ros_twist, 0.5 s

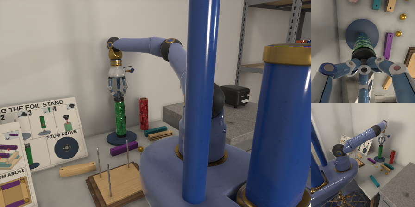R 649 0 263, -2 0 -100, -87 50 2, 15, tips 0 -14 146, 14 8 146, -14 9 146. Base. Camera -317 429 538, 78 -54 -30, -57 -82 -1

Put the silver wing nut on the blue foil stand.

twist: {linear: {x: -0.003, y: -0.003, z: -0.003}, angular: {x: 0.00, y: -0.02, z: -1.87}}
gripper: {position: 0.001}
thumb: {thumb_x: 0.000, thumb_y: 0.000, thumb_z: 0.000}
index: {index_x: 0.000, index_y: 0.000, index_z: 0.000}
middle: {middle_x: 0.000, middle_y: 0.000, middle_z: 0.000}
cmd_vel: {linear: {x: 0.000, y: 0.000}, angular: {z: 0.000}}
